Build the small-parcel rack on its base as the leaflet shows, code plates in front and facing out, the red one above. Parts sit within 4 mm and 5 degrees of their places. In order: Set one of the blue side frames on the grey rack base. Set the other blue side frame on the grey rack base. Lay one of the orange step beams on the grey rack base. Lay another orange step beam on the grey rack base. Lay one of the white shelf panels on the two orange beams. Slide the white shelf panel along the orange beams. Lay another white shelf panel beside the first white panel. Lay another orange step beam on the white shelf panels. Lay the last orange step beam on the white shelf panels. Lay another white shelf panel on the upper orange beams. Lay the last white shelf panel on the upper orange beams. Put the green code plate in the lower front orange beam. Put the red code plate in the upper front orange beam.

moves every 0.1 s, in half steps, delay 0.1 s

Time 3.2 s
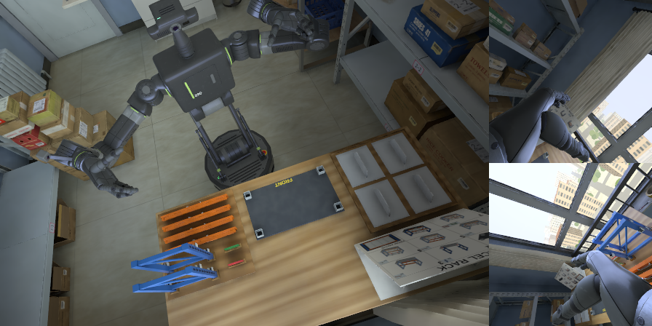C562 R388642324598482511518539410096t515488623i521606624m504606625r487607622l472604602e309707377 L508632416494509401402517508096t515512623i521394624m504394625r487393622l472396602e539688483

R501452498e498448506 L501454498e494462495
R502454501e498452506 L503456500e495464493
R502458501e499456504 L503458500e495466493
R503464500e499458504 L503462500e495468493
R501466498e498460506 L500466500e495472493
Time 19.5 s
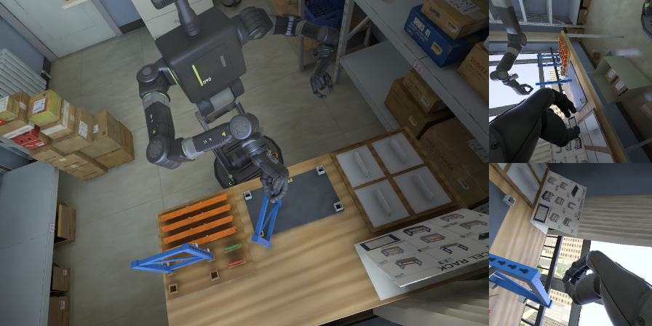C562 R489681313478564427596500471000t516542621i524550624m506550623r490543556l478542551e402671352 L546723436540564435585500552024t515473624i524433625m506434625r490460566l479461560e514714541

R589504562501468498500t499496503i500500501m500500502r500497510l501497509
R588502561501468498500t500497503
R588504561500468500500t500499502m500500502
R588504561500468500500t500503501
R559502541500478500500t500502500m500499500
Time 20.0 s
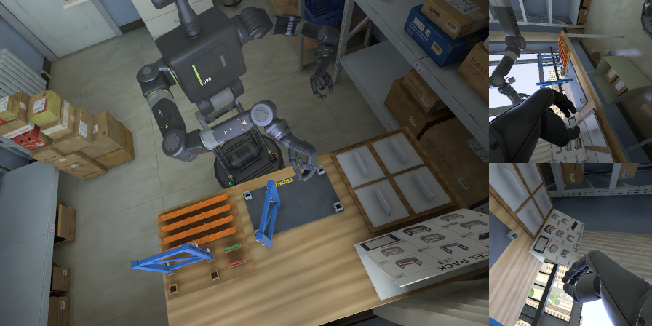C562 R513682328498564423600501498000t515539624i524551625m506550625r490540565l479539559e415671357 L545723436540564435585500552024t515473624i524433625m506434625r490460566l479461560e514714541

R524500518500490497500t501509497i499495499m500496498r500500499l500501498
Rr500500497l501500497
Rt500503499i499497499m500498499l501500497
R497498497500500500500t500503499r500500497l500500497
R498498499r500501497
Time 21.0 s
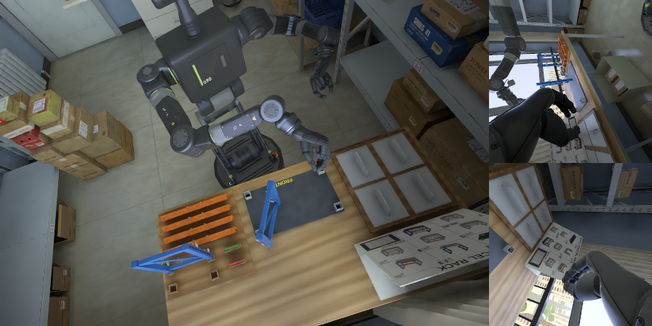C562 R521683333506564423600500508000t515541624i524550625m506550625r490541561l479540555e420671360 L546723436540564435585500552024t515473624i524433625m506434625r490460566l479461560e514714541

R485486492500502500500t500484500i500516501m500519501r500499505l500499504
R472484483500506500500t500482501i500515501m500518501r500499505l500499504
R451488468503512500500i500513499m500512500r500500502l500500502
R427492452503516500500i500507499r500500501l500500501
R408502441506520500500
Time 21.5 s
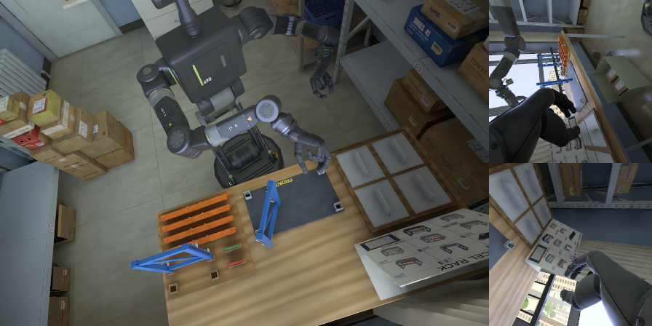C562 R516680330503564424600500504029t515524625i524567626m506570626r490540566l479539559e417670358 L546723436540564435585500552024t515473624i524433625m506434625r490460566l479461560e514714541

R393510430506524500500
R392518429506526500500
R395522432503524500500e426512478
R413522442503520500500
R429522454503516500500
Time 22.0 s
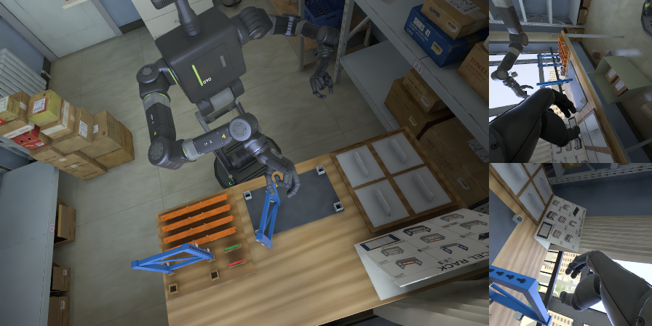C562 R491683314489567427599500485034t515522625i524571625m506571625r490540566l478539560e398674351 L545723435540564435585500552024t515473624i524433625m506434625r490460566l479461560e514714541

R453520469503512500500
R472514483
R487510494
hold
hold
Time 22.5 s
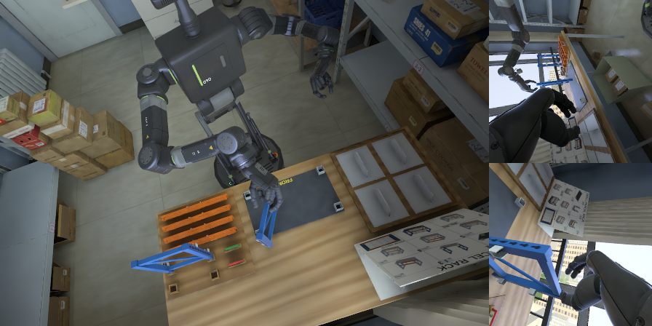C562 R479688307483569429597500476034t515522625i524571625m506571625r490540566l478539560e390677350 L545723436540564435585500552024t515473624i524433625m506434625r490460566l479461560e514714541

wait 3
R497498497
hold
R496498499
hold
hold
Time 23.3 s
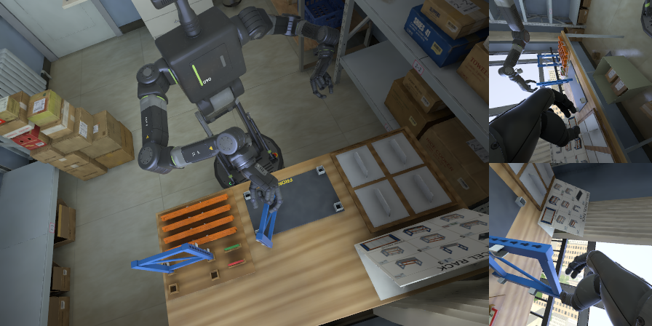C562 R479688307483568429597500476034t515522625i524571625m506571625r490540566l478539560e390677350 L545723436540564435585500552024t515473624i524433625m506434625r490460566l479461560e514714541

hold
R498510499500502500500
R500522500
R499534502
R497536500
R496532499
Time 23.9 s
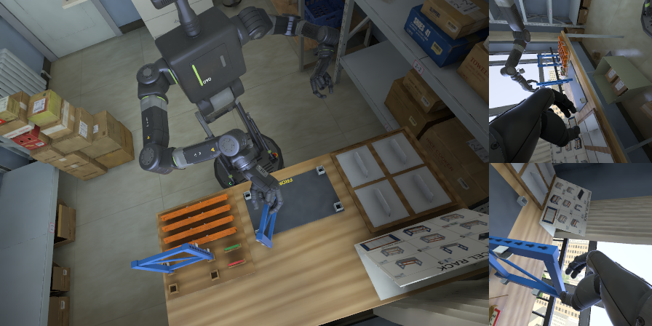C562 R479692307482568429597500475034t515522625i524571625m506571625r490540566l478539560e390679350 L545723436540564435585500552024t515473624i524433625m506434625r490460566l479461560e514714541

R498520499
R498510499
hold
hold
R497498500
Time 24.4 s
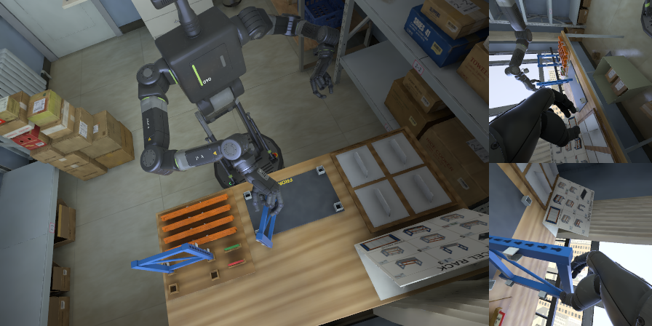C562 R479697307482568429597500475034t515522625i524571625m506571625r490540566l478539560e389682350 L545723436540564435585500552024t515473624i524433625m506434625r490460566l479461560e514714541

hold
Rt500507500i500496501m500495500
hold
Rt500507500i500495500m500495500
Rt500506500i500493500m500495500
Rt500505500i500493500m500495500
Rt500506500i500493500m500495500
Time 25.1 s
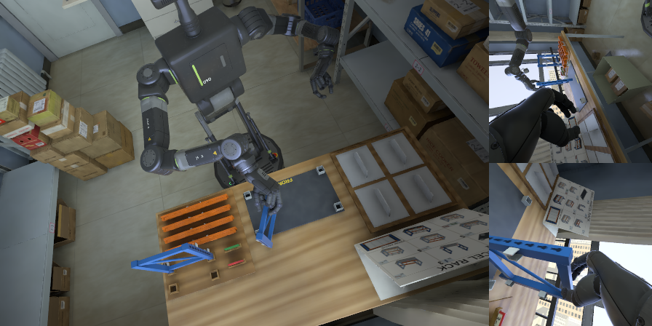C562 R479697307482568429597500475019t515531625i524565626m506565625r490540566l478539560e389682350 L545723436540564435585500552024t515473624i524433625m506434625r490460566l479461560e514714541

Rt500505500i500493500m500495500
Rt500501499i500498499m500495500
Rt500505498i499496498m500498499
Rt501513496i498494498m500497498r500500498l500500498
Rt501520494i498491498m500495497r500500497l501500497
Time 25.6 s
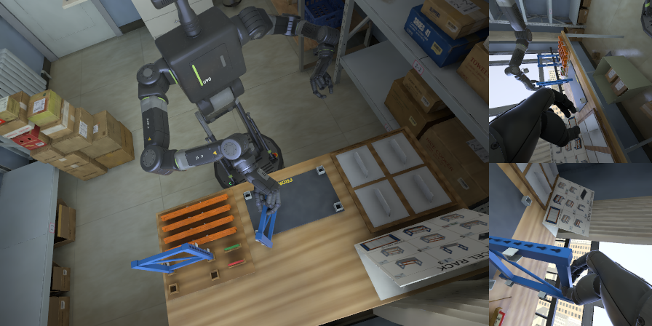C562 R479697307482568429597500475011t515533625i524559626m506559626r490540566l478539560e389682350 L545723436540564435585500552024t515473624i524433625m506434625r490460566l479461560e514714541

Rt502520493i498490497m499493497r500500497
Ri498489496m499492496r500500497l501501497
Rr500500497
R496494499r500500497l500500498
R497488500r500500497l500500498
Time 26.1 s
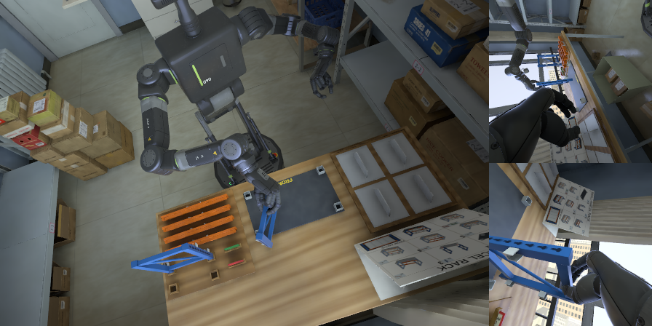C562 R479697307482568429597500475009t515536625i524559626m506560625r490540561l479540555e389682350 L545723436540564435585500552024t515473624i524433625m506434625r490460566l479461560e514714541

R497482500498500499500
R499472502t501518493r500501497l500501498
R497466500
R499458502
R499456502m500493497r499501499l500501499
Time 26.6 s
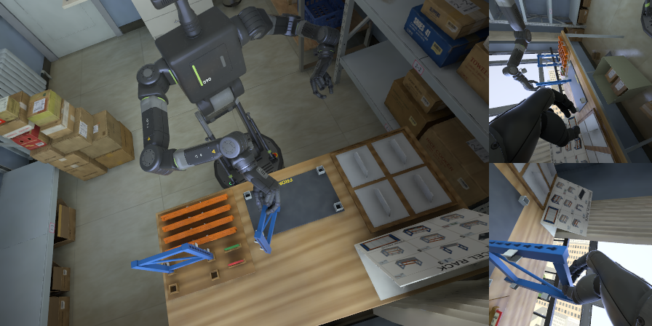C562 R479693307482568429597500475009t516535624i524559626m506559625r491541557l479540552e389680350 L546723435540564435585500552024t515473624i524433625m506434625r490460566l479461560e514714541

R499458504
R500466506
R508470509500498500500r500502499e508478499
R519476514500494500500
R531482522500490500500
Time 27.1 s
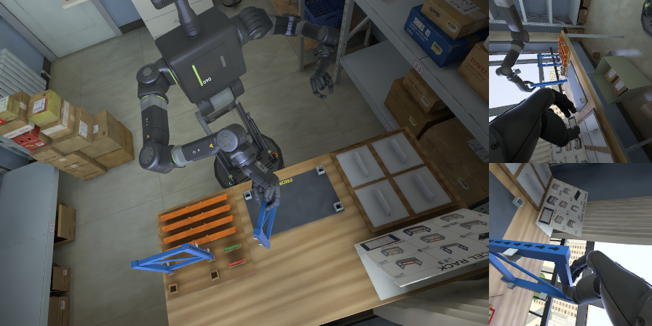C562 R480685308483568429597500476009t516536624i524559626m507560625r490542556l478541551e392675350 L545723435540564435585500552024t515473624i524433625m506434625r490460566l479461560e514714541

R543490533498488499500
R557494542497484500500
R570496551497480500500
R579498556497478500500
R585498558498476499500
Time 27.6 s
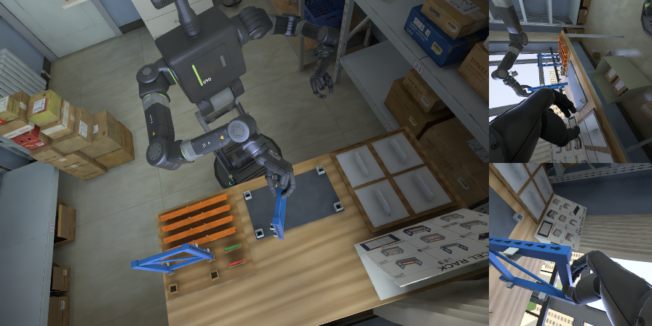C562 R494683316491567427599500488009t516536624i524559626m507560625r490543556l478541551e400674352 L546723435540564435585500552024t515473624i524433625m506434625r490460566l479461560e514714541

R586498560497476500500
R588496561497476500500
R588498561497476500500e561488530
R583498560497476497500e559488530
R579500556497478497500
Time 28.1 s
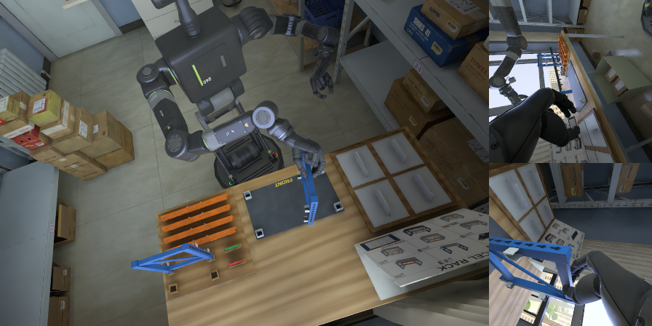C562 R518684331506566425600501509009t516536624i524559626m507560625r490543556l478541551e417672358 L546723435540564435585500552024t515473624i524433625m506434625r490460566l479461560e514714541

R568502549498480499500
R558504543498482499500e540484527
R543506533498486499500e528478519
R530504521498490499500t500518494e518476513
R517506515e515486510
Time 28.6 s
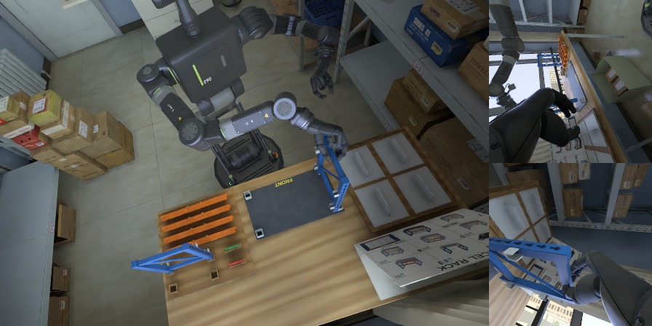C562 R536685342519564426597500525009t516536624i524559626m507560625r490543556l478541551e428669365 L546723435540564435585500552024t515473624i524433625m506434625r490460566l479461560e514714541

R508502509498496499500e506490505
R502502507e506488502
R499500502e500484500
hold
hold
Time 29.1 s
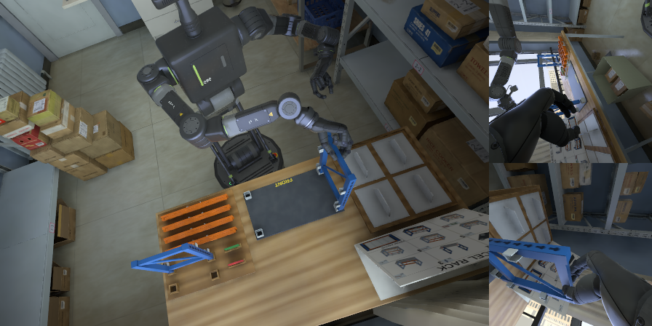C562 R539687344521564426596501528009t516536625i524559626m507560625r490543556l478541551e429666366 L546723435540564435585500552024t515473624i524433625m506434625r490460566l479461560e515714541

hold
hold
hold
hold
R495494503
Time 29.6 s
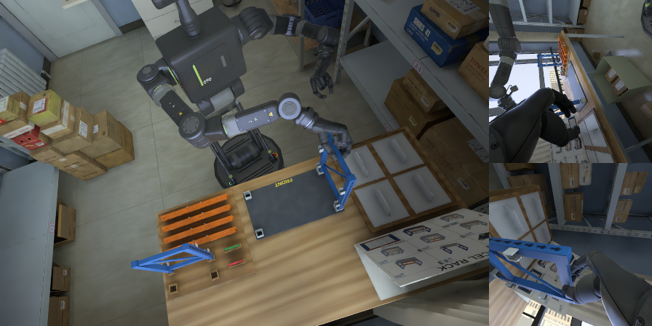C562 R539687344521564426596500528009t516536625i524559626m507560625r490543556l478541551e429666366 L546723435540564435585500552024t515473624i524433625m506434625r490460566l479461560e515714541

hold
hold
hold
hold
R497496503e502484501
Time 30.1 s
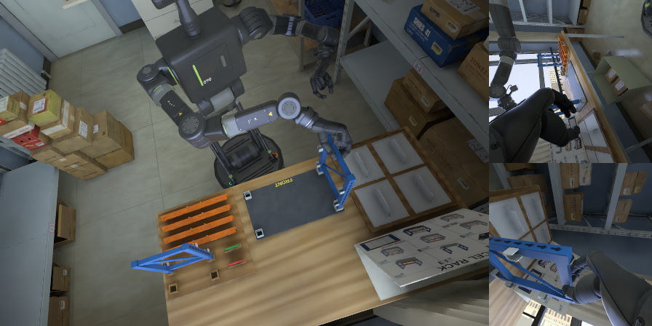C562 R539687344521564426596500528009t516536625i524559626m507560625r490543556l478541551e429666365 L546723435540564435585500552024t515473624i524433625m506434625r490460566l479461560e515714541

R498496506e499480502
R495494506500500500500e502484501
R495494509e502484501
R495498509e500486500
R495494509500498500500e502486501
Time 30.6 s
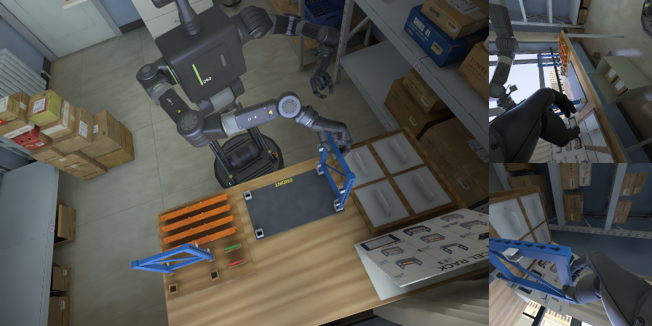C562 R539687345521564426596500528009t516536625i524559626m507560625r490543556l478541551e428662365 L546723435540564435585500552024t515473624i524433625m506434625r490460566l479461560e514714541

R496494507e500484503 Le502500501
R496496505
R496496505
hold
hold
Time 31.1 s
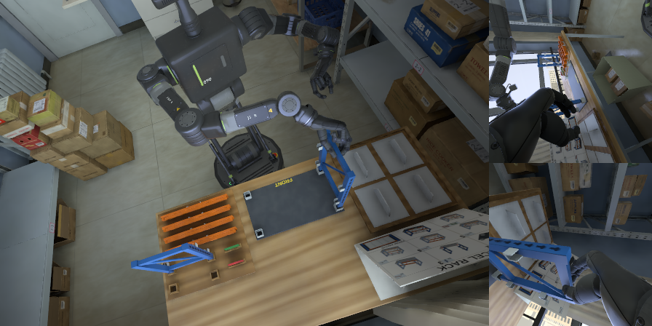C562 R539687347522564426596501529009t515536625i524559626m507560625r490543556l478541551e428660365 L546723435540564435585500552024t515473624i524433625m506434625r490460566l479461560e515714541

hold
hold
R497498500
hold
R497498500
